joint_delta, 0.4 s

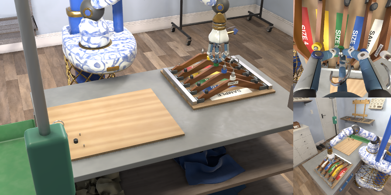R joints -54 50 4 70 -4 59 80, 382 486 122, 1 1 -100, 93 -37 0, 10, tips 0 -16 146, 8 5 145, -11 8 146. Torso joints 480. Base. Camera 1873 -360 921, -82 28 -51, 33 94 -2

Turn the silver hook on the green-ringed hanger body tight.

R442505398495591506956490t501510496i492498498m506488494 T501 B500500500
